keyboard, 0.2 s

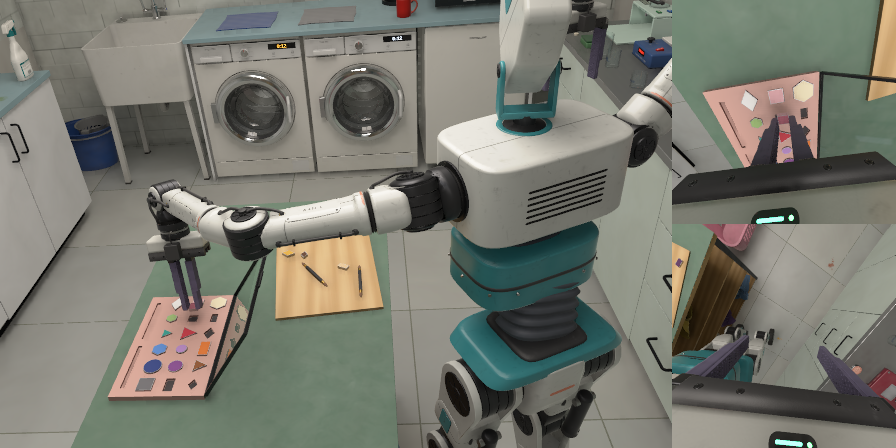R 505 571 1421, 0 100 0, 93 0 37, 128. L -408 913 1096, 7 96 -28, 99 -9 -5, 19. Base. Camera 963, -5 55 83, 100 8 0

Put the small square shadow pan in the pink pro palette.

L> a3 f5 s8 x19
